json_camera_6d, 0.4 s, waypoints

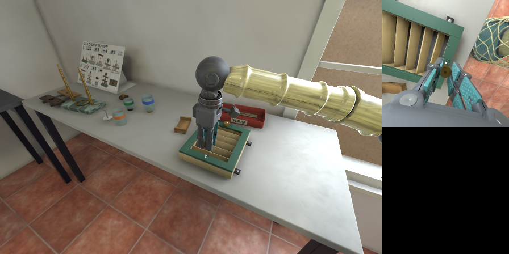R 54 50 578, 0 80 60, -45 53 -72, 21. Base. Camera 498, 0 -81 -59
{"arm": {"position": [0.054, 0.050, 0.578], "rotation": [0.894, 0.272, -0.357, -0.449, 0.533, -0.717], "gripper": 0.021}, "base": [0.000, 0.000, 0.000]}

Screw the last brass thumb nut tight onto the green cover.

{"arm": {"position": [0.053, 0.080, 0.598], "rotation": [0.894, 0.273, -0.356, -0.448, 0.533, -0.717], "gripper": 0.013}, "base": [0.000, 0.000, 0.000]}
